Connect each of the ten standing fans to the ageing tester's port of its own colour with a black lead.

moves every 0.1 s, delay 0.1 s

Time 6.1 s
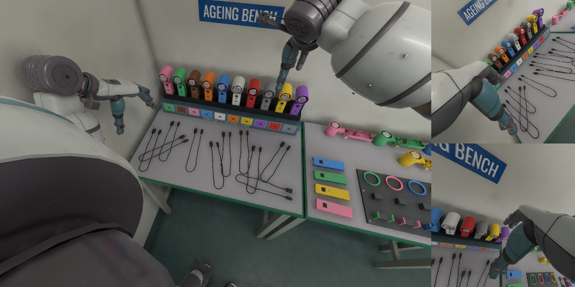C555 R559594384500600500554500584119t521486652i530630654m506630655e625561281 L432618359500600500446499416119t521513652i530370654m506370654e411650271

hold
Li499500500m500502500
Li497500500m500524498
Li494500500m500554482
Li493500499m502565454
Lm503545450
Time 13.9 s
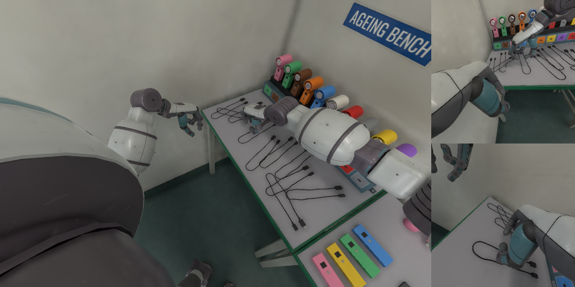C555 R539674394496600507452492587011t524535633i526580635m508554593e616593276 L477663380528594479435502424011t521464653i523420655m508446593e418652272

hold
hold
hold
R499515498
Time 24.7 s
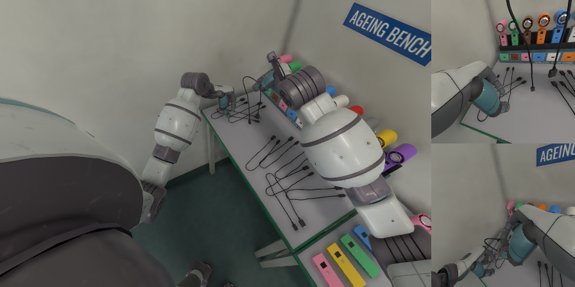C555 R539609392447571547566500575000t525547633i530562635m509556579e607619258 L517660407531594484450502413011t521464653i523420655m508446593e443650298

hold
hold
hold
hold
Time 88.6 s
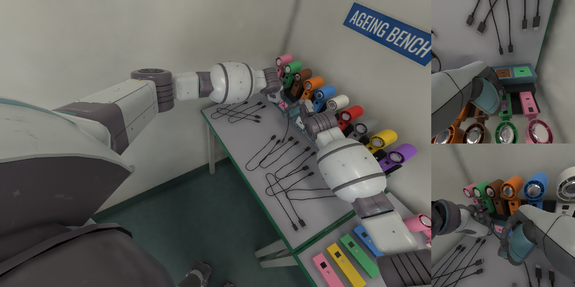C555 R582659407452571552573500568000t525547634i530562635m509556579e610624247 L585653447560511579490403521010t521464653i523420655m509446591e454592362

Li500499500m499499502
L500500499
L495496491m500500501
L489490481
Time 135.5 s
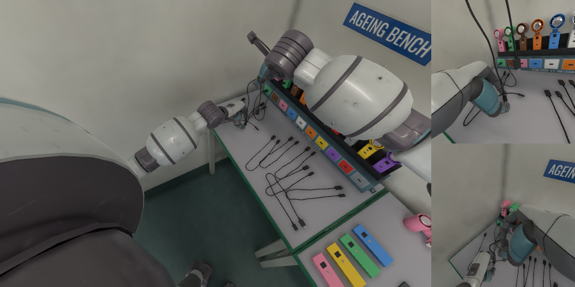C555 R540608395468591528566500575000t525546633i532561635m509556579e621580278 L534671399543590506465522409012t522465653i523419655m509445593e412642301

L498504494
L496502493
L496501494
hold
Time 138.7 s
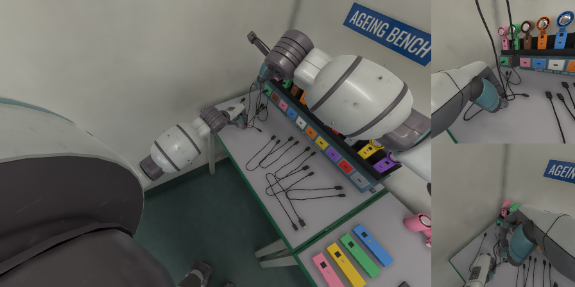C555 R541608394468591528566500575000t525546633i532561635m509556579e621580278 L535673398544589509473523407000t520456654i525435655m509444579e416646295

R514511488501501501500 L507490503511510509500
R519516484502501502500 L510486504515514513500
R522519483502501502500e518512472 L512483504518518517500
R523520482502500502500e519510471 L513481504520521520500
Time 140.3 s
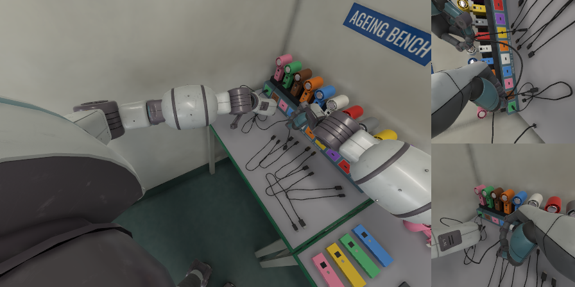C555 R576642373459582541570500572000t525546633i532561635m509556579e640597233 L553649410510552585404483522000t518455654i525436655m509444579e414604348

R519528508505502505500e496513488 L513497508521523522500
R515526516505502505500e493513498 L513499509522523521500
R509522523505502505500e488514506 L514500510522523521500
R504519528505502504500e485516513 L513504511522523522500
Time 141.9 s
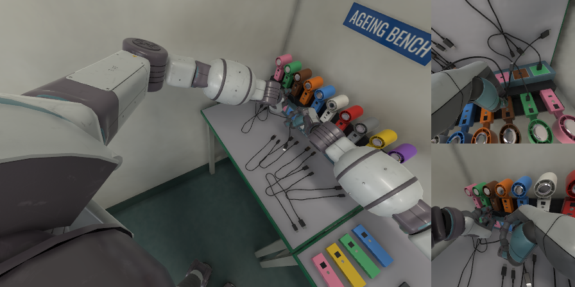C555 R581657392452571551573500569000t525546633i532561635m509556579e630608239 L588654430570507571493402517000t518455654i525436655m509444579e452576369

L501500501500500500500t504487497i502510497
hold
hold
Lt503485496i501510496
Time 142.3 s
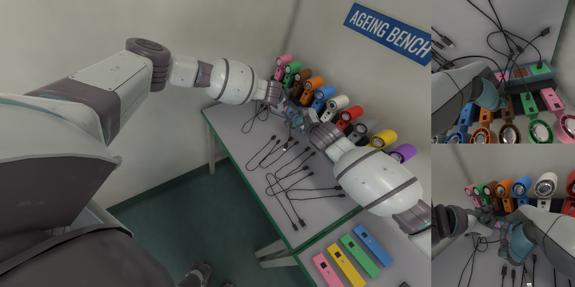C555 R581657392452571551573500569000t525546633i532561635m509556579e631608239 L589654430570507571493402517000t519456655i526436655m509444579e453576369

hold
hold
hold
hold
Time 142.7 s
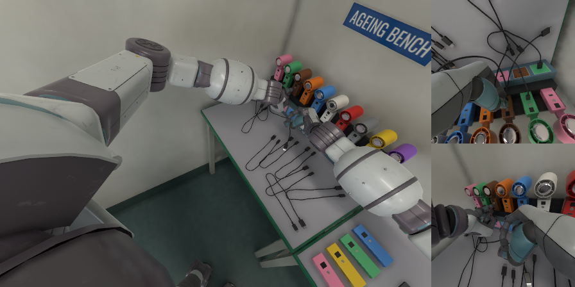C555 R581657392452571551573500569000t525546633i532561635m509556579e631608239 L589654430570507571493402517000t518457655i525437654m509444579e453576369

hold
hold
hold
L499499500499500501500
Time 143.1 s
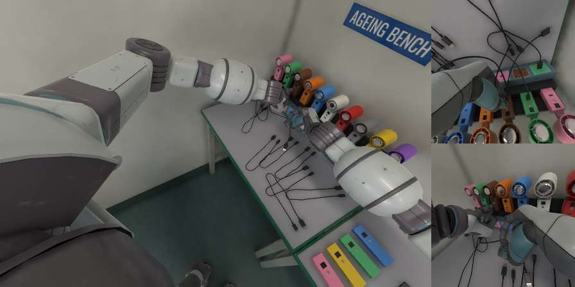C555 R581657392452571551573500569000t525546633i532561635m509556579e631608239 L589654430570507571493402517000t518457655i525438654m509444579e453576369

L497499499499501502500
L497498499498501503500
L496499498498501504500
L497497499498501504500t504484496i502510497
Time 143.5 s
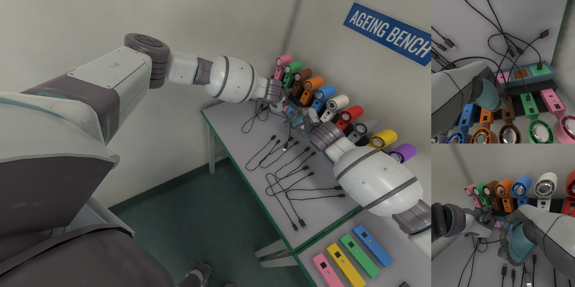C555 R581657392452571551573500569000t525546633i532561635m509556579e631608239 L588653430570511570496402520000t518457655i525438654m509444579e453572370

L497498499498501504500i502509497e504483504
L498498500498500504500
L500498500498500503500
hold
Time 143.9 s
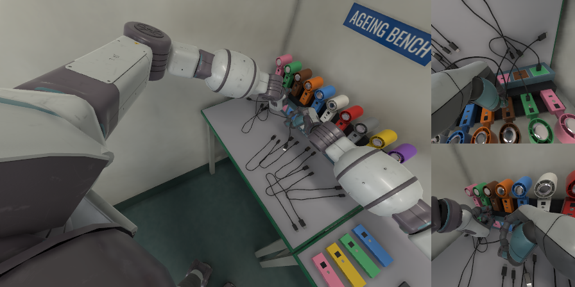C555 R581657392452571551573500569000t525546633i532561635m509556579e631608239 L587653429570517569501402522000t519455655i526435655m509444579e455567372

L502500500
L503499501
L503499502
L503500502
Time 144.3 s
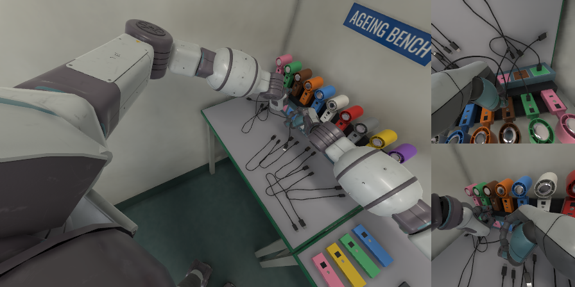C555 R581657392452571551573500569000t525546633i532561635m509556579e631608239 L588653430570517569502403523000t519455655i526435655m509444579e456567372

L503500501
L503500501
L503500501
L503500501
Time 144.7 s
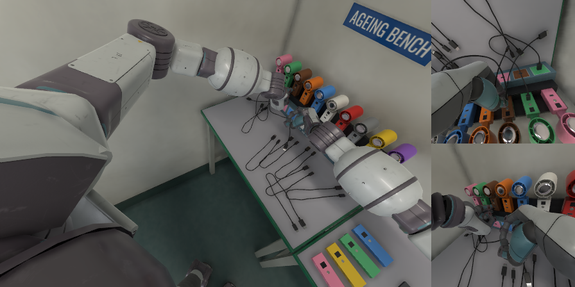C555 R581657392452571551573500569000t525546633i532561635m509556579e631608239 L589653430570517569502403523000t519455655i526435655m509444579e457567372

L502500502
hold
hold
hold
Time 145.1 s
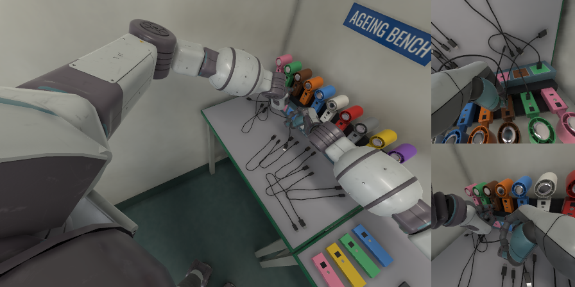C555 R581657392452571551573500569000t525546633i532561635m509556579e631608239 L589653431570517569502403523000t519455655i526435655m509444579e458567372

hold
L500500500501500499500
L499501500502500497500
L498502499502499496500
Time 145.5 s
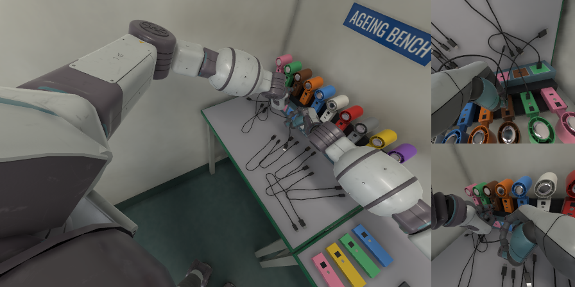C555 R581657392452571551573500569000t525546633i532561635m509556579e631608239 L589653431570515569500402521000t519455655i526435655m509444579e457568371

L498503500502499495500
L499502500502499495500
L497502499503499495500
L494501496i501512496
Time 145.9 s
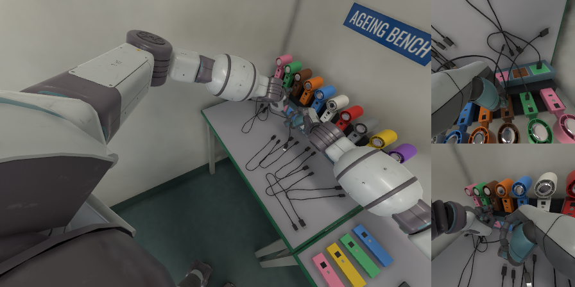C555 R581657392452571551573500569000t525546633i532561635m509556579e631608239 L589653431570509571493402519000t519455655i526435655m509444579e453574370

L487500493i501513496
L479497489i501512496
L471496485499499499500
L465495480494494494500
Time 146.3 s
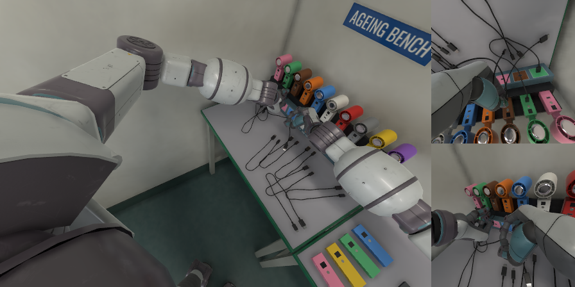C555 R581657392452571551573500569000t525546633i532561635m509556579e631608239 L581653426569507572492402518000t519455655i525435655m509444579e444575369

R500500499 L465492479488488488500t503485495i502513495
R500499496 L470492480482482483500t504483495i503515495
R501498493 L477492484479478480500t504481494i503517494
R503497487499500499500 L483494485478477478500t504480494i503519493
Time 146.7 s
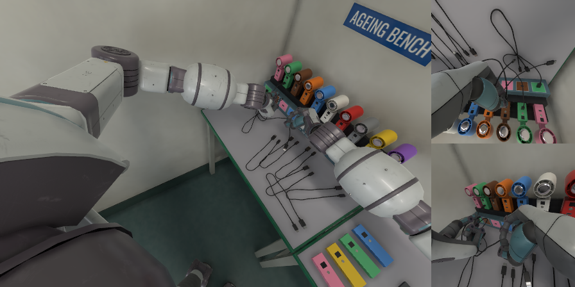C555 R581657390452571551573500569000t525546633i532561635m509556579e631608237 L568650419553512584466412534000t518455654i526435655m509444579e428581365

R504495482498499498500 L485494487478477478500t505478493i503520492
R503491476497499497500e515488485 L485494488478477478500t505477493
R500487473496499497500e516485485 L485494489478477478500t505479494i503517494
R496482473495498496500e516483488 L486497489478477479500t505478493i502519492
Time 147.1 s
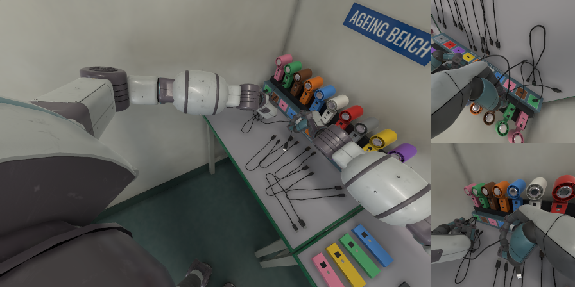C555 R582653381454574548572500569000t525546633i532561635m509556579e636604232 L560648414530528591430441540000t518454654i527436655m509444579e420591358

R491478476495498495500e514483493 L486499491478477479500t505478493i502520492
R486474482495498495500 L487502492478477478500t505482494i501513494
R482473490495498495500 L487504492478477478500t507481494
R478471498495498496500 L487505493478477478500
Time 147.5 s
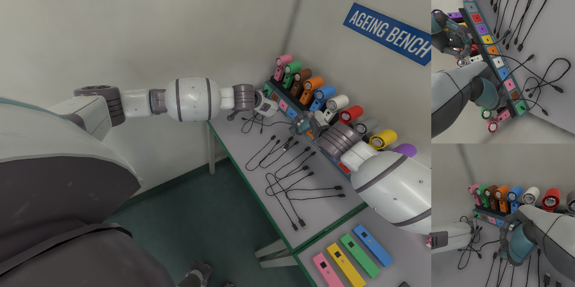C555 R578644373458580543571499571000t525546633i532561635m509556579e640599231 L554649410512550586406477526000t515451653i526443653m509444579e414602350

R476472503495498496500e499485525 L487507493478477479500
R476474507496498496500e497486529 L487509494478477479500i501512495
R475474510496498497500e494487531 L488510494478477479500
R475477512496499497500e492490532 L487513494478477479500
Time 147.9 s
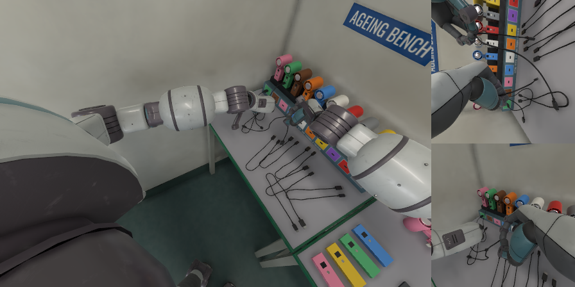C555 R568633375462585537569500572000t525546633i532561635m509556579e639594241 L548653407505573568401511496000t515451653i528443653m509444579e411613340

R476475514497499497500e490489533 L487512495478476479500
R476477515497499497500e489489533 L487514494478476479500
R476477516498499498500e487489532 L487515494479477479500
R476477517498499498500e486489532 L487516494479477479500
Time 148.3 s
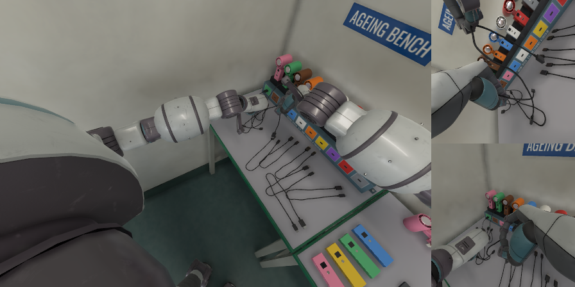C555 R560625380464587534568500573000t525546633i532561635m509556579e636590251 L544658404509588547412530462000t515451653i528443653m509444579e409622330

R476478517498499498500e485488532 L486517495478477479500
R476480517498499498500e484488532 L486519495478476479500
R476479518498499498500 L486519496479476479500
R477480519498500498500 L488519495480478481500
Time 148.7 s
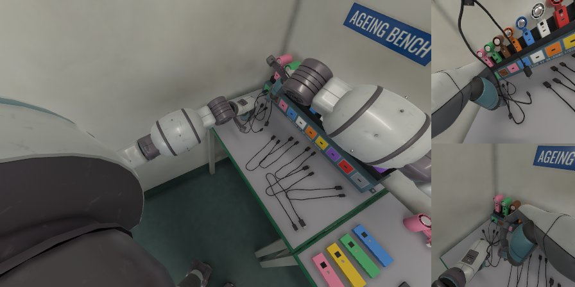C555 R549615388466589530567500574000t525546633i532561635m509556579e628585267 L538667401528594521446534423000t515451653i528443653m509444579e411637310

R479481518498500498500 L489517495482481483500
R481484516499500498500 L491514496486485486500
R485487513e488489519 L493512497489488490500
R491493507500500499500 L496506499494493494500
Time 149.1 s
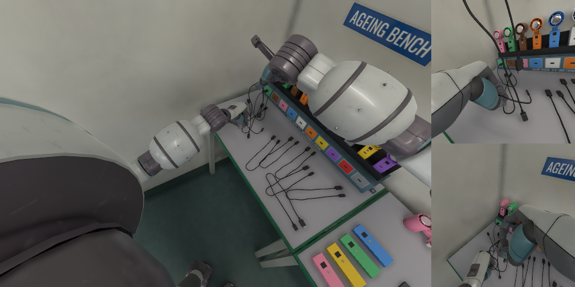C555 R542609393468590529567500574000t525546633i532561635m509556579e622582276 L535672399542590510469525408000t515451653i528443653m509444579e414643299

hold
L501500500
hold
hold
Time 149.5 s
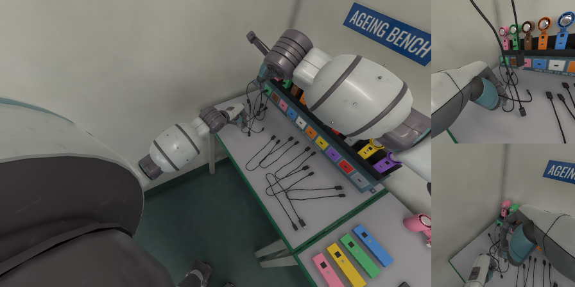C555 R540608395469591529567499574000t525546633i532561635m509556579e621580279 L534673398545589509474522406000t515451653i528443653m509444579e415645296

hold
hold
hold
hold
